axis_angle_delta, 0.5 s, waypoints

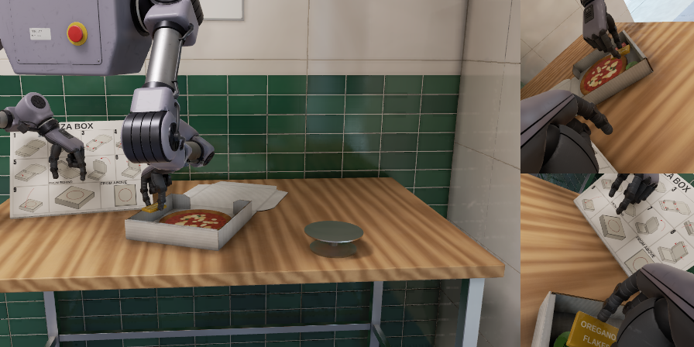R 151 -94 90, 0 -1 -100, 54 84 -1, 18, tips 14 23 124, 22 68 125, 5 44 63, -12 43 55, -28 40 51. L 224 211 132, 0 0 -100, -13 99 0, 49, tips 14 -3 124, 24 -90 126, 5 -43 74, -11 -40 66, -27 -38 59. Base. Camera -1065 -681 506, 94 23 -24, 24 -97 0

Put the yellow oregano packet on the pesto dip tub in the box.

right position: -0.1 0.1 -3.5; rotation: 0.83 0.56 0.00 0.1; gripper: 0.3; thumb: 0.3 0.9 -0.2; index: -0.1 -0.9 -0.2; middle: 0.0 0.0 0.0; ring: 0.0 0.0 0.0; little: 0.0 0.0 0.0
left position: 0.0 0.0 0.0; gripper: 4.8; thumb: 0.0 -0.1 -0.1; index: 0.0 0.0 0.0; middle: 0.0 0.0 0.0; ring: 0.0 0.1 0.0; little: 0.0 0.0 0.0
